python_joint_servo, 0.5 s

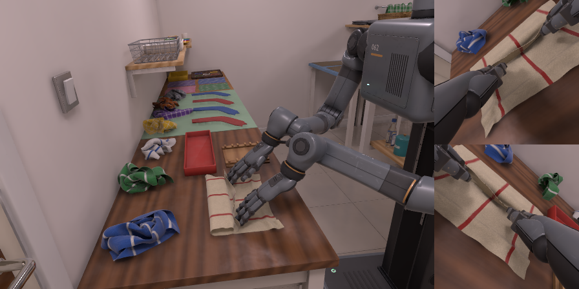R joints 11 17 -45 110 -3 -85 49, 486 -44 809, -12 -1 -99, 99 2 -12, 28, tips 57 103 74, 33 143 97, 6 153 101, -22 144 97. L joints 8 37 -42 119 8 -80 54, 478 138 809, -12 0 -99, -99 -2 12, 28, tips 58 -103 74, 33 -143 96, 6 -153 102, -22 -144 97. Torso joints 662. Base. Camera 632 783 1325, -1 -91 -41, -100 5 -8
right.servo_j([0.195, 0.295, -0.781, 1.918, -0.053, -1.484, 0.859])
right.gripper.move(0.028)
right.move_thumb(0.057, 0.103, 0.074)
right.move_index(0.033, 0.143, 0.097)
right.move_middle(0.006, 0.153, 0.101)
right.move_ring(-0.022, 0.144, 0.097)
left.servo_j([0.148, 0.638, -0.733, 2.086, 0.146, -1.401, 0.950])
left.gripper.move(0.028)
left.move_thumb(0.058, -0.103, 0.074)
left.move_index(0.033, -0.143, 0.096)
left.move_middle(0.006, -0.153, 0.102)
left.move_ring(-0.022, -0.144, 0.097)
torso.move(0.662)
base.move(0.000, 0.000, 0.000)

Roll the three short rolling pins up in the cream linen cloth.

right.servo_j([0.216, 0.289, -0.771, 1.891, -0.041, -1.474, 0.852])
right.move_index(0.033, 0.142, 0.097)
right.move_ring(-0.022, 0.144, 0.098)
left.servo_j([0.175, 0.628, -0.725, 2.056, 0.169, -1.404, 0.937])
left.gripper.move(0.029)
left.move_index(0.033, -0.142, 0.097)
left.move_middle(0.006, -0.154, 0.101)
left.move_ring(-0.022, -0.145, 0.097)
